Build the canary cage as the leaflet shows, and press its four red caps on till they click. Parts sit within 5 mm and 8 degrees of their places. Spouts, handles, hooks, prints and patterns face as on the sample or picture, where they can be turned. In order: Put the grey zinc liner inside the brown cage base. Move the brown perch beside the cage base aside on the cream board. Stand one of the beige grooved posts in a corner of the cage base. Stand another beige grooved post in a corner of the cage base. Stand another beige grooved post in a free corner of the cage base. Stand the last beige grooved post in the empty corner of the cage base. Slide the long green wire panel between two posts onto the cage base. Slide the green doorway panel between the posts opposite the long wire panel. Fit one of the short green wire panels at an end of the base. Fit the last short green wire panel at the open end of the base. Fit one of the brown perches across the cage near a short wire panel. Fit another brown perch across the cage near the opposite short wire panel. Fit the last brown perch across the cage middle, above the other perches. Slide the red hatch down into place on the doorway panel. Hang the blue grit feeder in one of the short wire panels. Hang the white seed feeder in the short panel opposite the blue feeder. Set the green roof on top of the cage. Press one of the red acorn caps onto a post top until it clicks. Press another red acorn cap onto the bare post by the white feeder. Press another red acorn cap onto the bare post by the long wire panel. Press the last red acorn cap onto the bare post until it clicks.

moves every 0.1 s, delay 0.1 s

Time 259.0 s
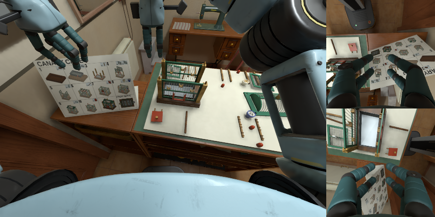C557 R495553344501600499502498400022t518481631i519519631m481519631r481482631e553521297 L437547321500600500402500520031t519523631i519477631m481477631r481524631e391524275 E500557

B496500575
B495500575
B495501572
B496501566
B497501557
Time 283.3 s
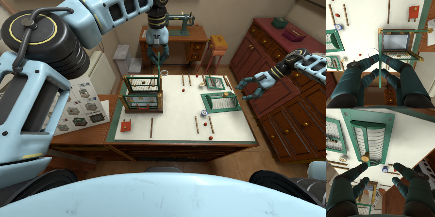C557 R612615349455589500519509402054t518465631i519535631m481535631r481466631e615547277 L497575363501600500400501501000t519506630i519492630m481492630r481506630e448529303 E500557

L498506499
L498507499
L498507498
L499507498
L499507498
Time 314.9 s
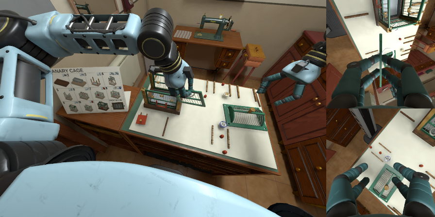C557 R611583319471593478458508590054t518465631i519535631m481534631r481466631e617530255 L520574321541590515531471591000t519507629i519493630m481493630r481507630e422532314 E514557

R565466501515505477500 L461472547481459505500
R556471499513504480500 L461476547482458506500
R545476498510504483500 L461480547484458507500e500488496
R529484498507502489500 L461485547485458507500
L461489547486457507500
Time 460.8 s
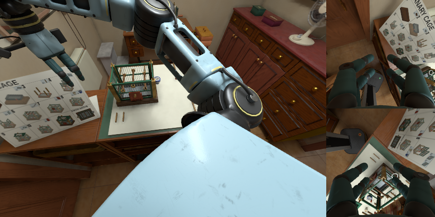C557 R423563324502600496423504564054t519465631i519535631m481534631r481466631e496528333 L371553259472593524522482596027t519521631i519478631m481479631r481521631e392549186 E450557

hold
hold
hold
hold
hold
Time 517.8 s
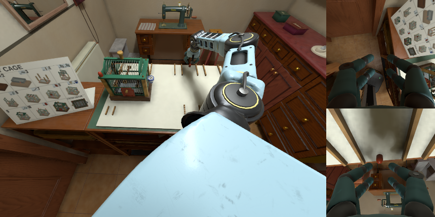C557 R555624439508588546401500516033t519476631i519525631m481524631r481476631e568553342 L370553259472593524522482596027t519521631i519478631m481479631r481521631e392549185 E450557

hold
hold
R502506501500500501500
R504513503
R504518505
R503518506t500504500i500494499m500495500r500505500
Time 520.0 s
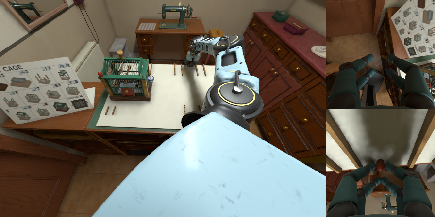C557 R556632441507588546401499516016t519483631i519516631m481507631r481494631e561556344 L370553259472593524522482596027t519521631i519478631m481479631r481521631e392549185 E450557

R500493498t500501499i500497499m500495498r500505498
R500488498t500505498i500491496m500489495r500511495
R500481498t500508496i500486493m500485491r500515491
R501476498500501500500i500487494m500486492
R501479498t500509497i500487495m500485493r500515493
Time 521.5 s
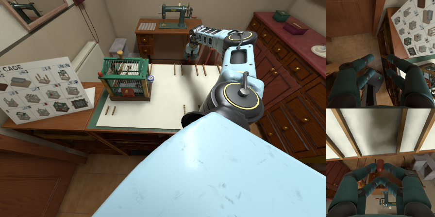C557 R549616440506589546401499513012t519485630i519514631m481506631r481495631e566551342 L370553259472593524522482596027t519521631i519478631m481479631r481521631e391549185 E450557

R425457485499488500500
R422461483500488500500e479487508
R421463481500487500500
R420465479500487500500
R420467476499488500500
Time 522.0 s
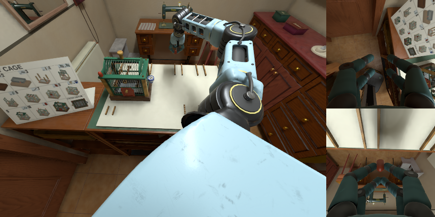C557 R520600435498589546400500497012t519485630i519514631m481506631r481495631e561547345 L370553259472593524522482596027t519521631i519478631m481479631r481521631e392549185 E450557

R420469474499488500500
R420471472500488500500
R420472471500488500500
R420473469500488500500e457485503
R421475467500488500500e454483501
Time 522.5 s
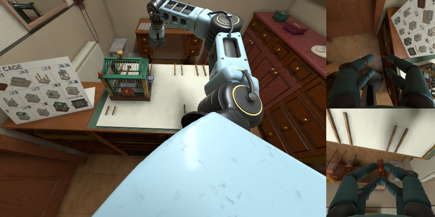C557 R488588426492589544402500481012t519485630i519514631m481506631r481495631e548542348 L370553259472593524522482596027t519521631i519478631m481479631r481521631e392549185 E450557

R421476464501488501500
R422478462501488501500
R423480460501489501500
R423483459501489500500
R424487457501489501500
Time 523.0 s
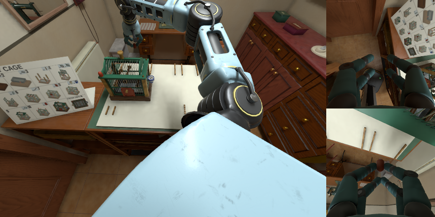C557 R457579413484589543406500465012t519485630i519514631m481506631r481495631e530536348 L370553259472593524522482596027t519521631i519478631m481479631r481521631e392549185 E450557

R429494458501490501500
R437501461501491501500
R453508470501493501500
R470514479
R484514487500497501500
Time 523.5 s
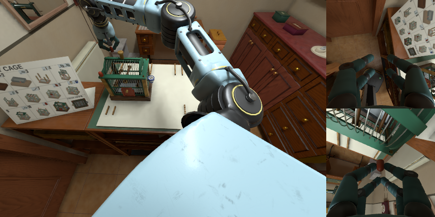C557 R430577398479588542411501454012t519485630i519514631m481506631r481495631e511535343 L370553258472593524522482596027t519521631i519478631m481479631r481521631e392549185 E450557

R492511492
R496507495
hold
hold
hold
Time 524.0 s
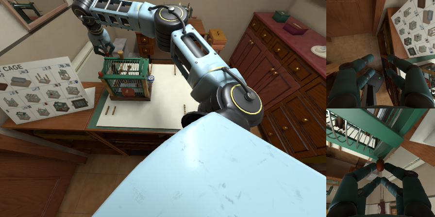C557 R425581395477588541413500451012t519485630i519514631m481506631r481495631e508537342 L370553258472593524522482596027t519521631i519478631m481479631r481521631e392549185 E450557

R501500499
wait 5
R503499500
hold
hold
R502500499
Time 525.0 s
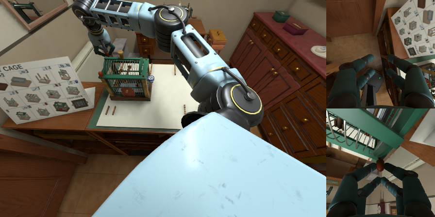C557 R425582395477588541413500451012t519485630i519514631m481506631r481495631e508537342 L370553258472593524522482596027t519521631i519478631m481479631r481521631e392549185 E450557

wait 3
R500501501
R499502502
hold
R500502500
hold
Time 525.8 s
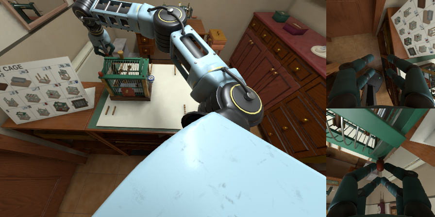C557 R424582395477588541413500451012t519485630i519514631m481506631r481495631e508537342 L370553258472593524522482596027t519521631i519478631m481479631r481521631e392549185 E450557

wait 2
Ri500486494
R501499500500500501500
R501500500
R502502499
R502504499
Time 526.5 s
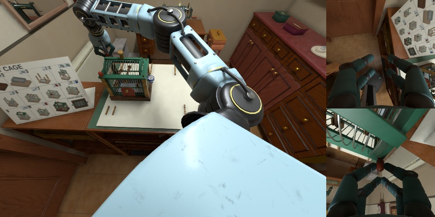C557 R424583396477588541413500451012t519485630i519514631m481506631r481495631e508537342 L370553258472593524522482596027t519521631i519478631m481479631r481521631e392549185 E450557

R502505499
R501506499
hold
hold
hold
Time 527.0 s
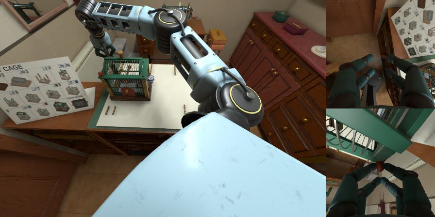C557 R424585396476588541413499451012t519485630i519514630m481506631r481495631e508538342 L370553258472593524522482596027t519521631i519478631m481479631r481521631e392549185 E450557

hold
R501503500t500511496i500481491m500481489r500519489
R501505500t500521490i500468480m500468477r500532477
R501507500501500501500t500529482i500458466m500458462r500542461
R501508499t500530482i500458466m500458462
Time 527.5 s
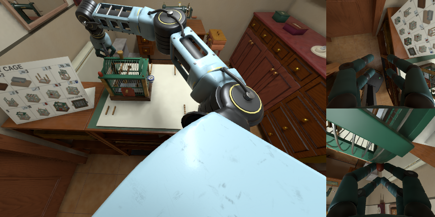C557 R424586396476588541413499451011t519486630i519513630m481505631r481495631e508539342 L370553259472593524522482596027t519521631i519478631m481479631r481521631e392549185 E450557

hold
Rt500528483
Rm500459462
hold
hold
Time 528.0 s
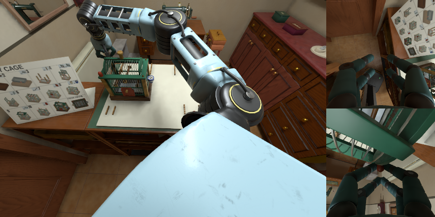C557 R424586396476588542413499451010t519487629i519513630m481505630r481496631e508539343 L370553259472593524522482596027t519521631i519478631m481479631r481521631e392549186 E450557

hold
R500504501
R500503501t500522489i500466477m500466474r500534473
R501502501t500508497i500487494m500487493r500513493
R501500500t500499500i500501500m500501500r500499500
R503496497t500497500i500503500m500503500r500497500
R504489494t500495500i500505500m500505500r500495500
R507477489500500500500t500488501i500512501m500516500r500483500
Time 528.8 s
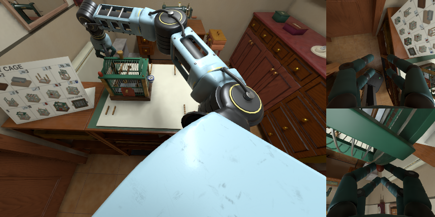C557 R424586395476588541413499451014t519484630i519515630m481507631r481493631e508539343 L370553259472593524522482596027t519521631i519478631m481479631r481521631e392549186 E450557

R509468485t500488501i500510501m500516500
R509473487t500494501i500506501r500487500
Rt500501501
R503493496
hold
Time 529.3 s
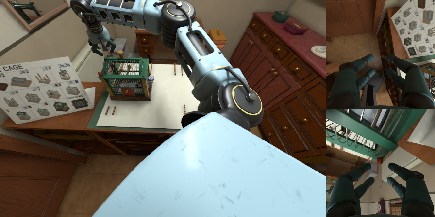C557 R427577391476588542413499451035t519474631i519524631m481523631r481477631e513535344 L370553258472593524522482596027t519521631i519478631m481479631r481521631e392549186 E450557

Rr500499500
hold
R502497499
R505485499499499499500
R511472500498497497500
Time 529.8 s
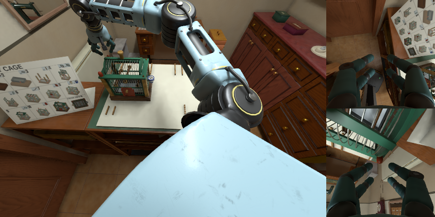C557 R427577391476588541413499451032t519476631i519524631m481524631r481476631e513534343 L370553258472593524522482596027t519521631i519478631m481479631r481521631e392549185 E450557

R525459501496492493500
R541453501493488490500
R557455502490484487500
R568462503488482485500
R575471503487480485500e531488503
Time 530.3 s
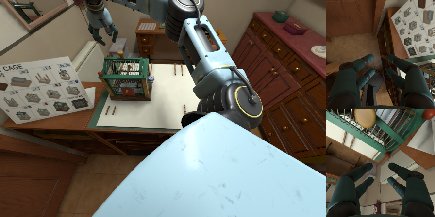C557 R437563391480592533419504442032t519476631i519524631m481524631r481476631e517529344 L371553258472593524522482596027t519521631i519478631m481479631r481521631e392549185 E450557

R579478503486479485500
R580485503485479486500
R579490503485479486500
R570494502486480488500
R558497501488483490500
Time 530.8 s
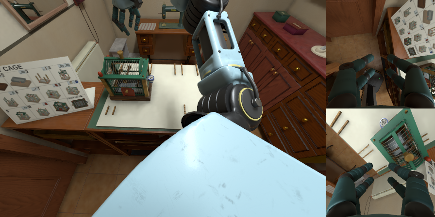C557 R467554392492599512439505421032t519476631i519524631m481524631r481476631e531526345 L370553259472593524522482596027t519521631i519478631m481479631r481521631e392549185 E450557

R538498500491489494500
R521499499495494496500
hold
hold
hold
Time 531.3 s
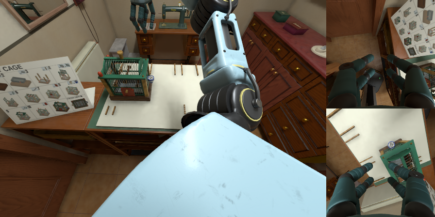C557 R482553393500600500452500412032t519476631i519524631m481524631r481476631e536527345 L370553259472593524522482596027t519521631i519478631m481479631r481521631e392549185 E450557

hold
E502500
E518500
E546500
E581500
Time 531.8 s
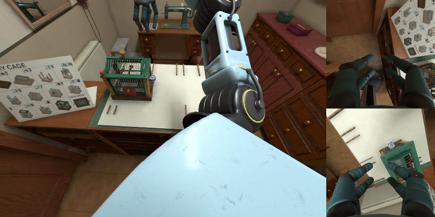C557 R488553393500600500449500414032t519476631i519524631m481524631r481476631e540527344 L371553263473593525526482595027t519521631i519478631m481479631r481521631e390549189 E452557

E611500
E629500
E632500
E620500
E593500
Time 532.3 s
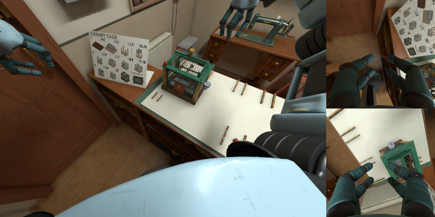C557 R582553373500600500409500459032t519476631i519524631m481524631r481476631e596527303 L412553332492593536575482563027t519521631i519478631m481479631r481521631e385549261 E487557

E557500
hold
hold
hold
hold
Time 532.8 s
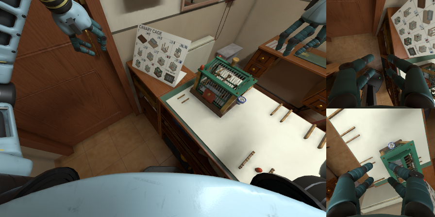C557 R615553347500600500401500484032t519476631i519524631m481524631r481476631e611527276 L441553352501593537589482541027t519521631i519478631m481479631r481521631e396549290 E502557

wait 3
B500500495
B501500485
B501500474
B501499464
B501499455
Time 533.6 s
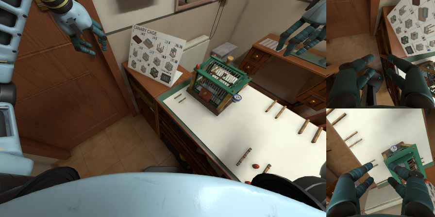C557 R615553347500600500401500484032t519476631i519524631m481524631r481476631e611527277 L441553352502593537589482541027t519521631i519478631m481479631r481521631e396549288 E502557

B502499447
B503499439
B503499432
B502499427
B502498424
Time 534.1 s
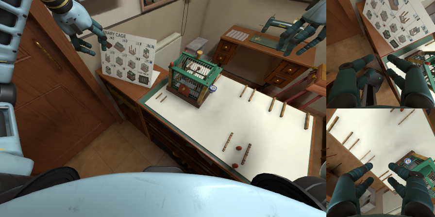C557 R615553347500600500401500484032t519476631i519524631m481524631r481476631e610527278 L441553352502593537589482541027t519521631i519478631m481479631r481521631e395549287 E502557

B503498421
B503498420
B503499420
B503499422
B503499425
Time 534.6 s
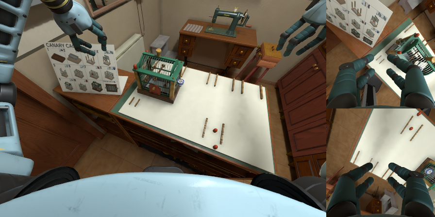C557 R615553347500600500401500484032t519476631i519524631m481524631r481476631e609527279 L440553352501593537589482542027t519521631i519478631m481479631r481521631e394549286 E502557

B502498431
B502498437
B502499443
B502500451
B501500460
